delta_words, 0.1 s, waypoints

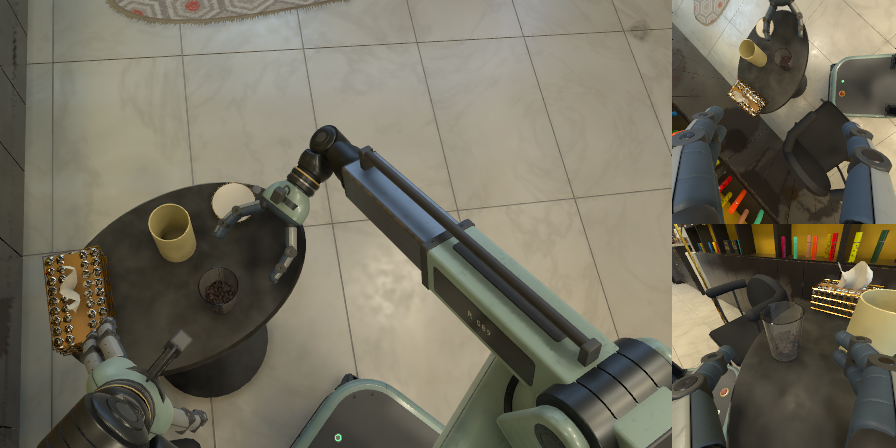R -31 1064 352, -58 34 -74, -79 1 62, 111, tips 0 -65 146, 12 64 147, -12 64 147. L -125 728 89, -2 94 33, 76 23 -61, 126, tips 0 75 145, 12 -74 147, -12 -74 147. Camera 1880, 11 93 36, 99 -12 0

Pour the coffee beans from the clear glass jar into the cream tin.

R left 6 down 23 near 11 ccw 1 open 1t500500500i500500500m500500500 L right 1
